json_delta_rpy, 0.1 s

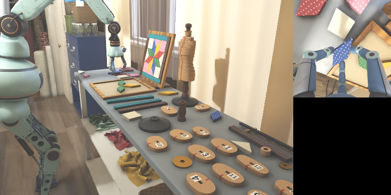R 483 -155 60, -1 1 -100, 5 -100 -1, 45, tips 0 -31 146, 26 15 146, -26 15 146. Base. Camera 25 -1521 394, 41 85 -33, 90 -44 -1

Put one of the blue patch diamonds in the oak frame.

{"arm": {"position": {"x": 3.8, "y": -25.9, "z": -2.1}, "rotation": {"roll": -0.5, "pitch": -0.1, "yaw": 4.8}, "grip": 0.21}}
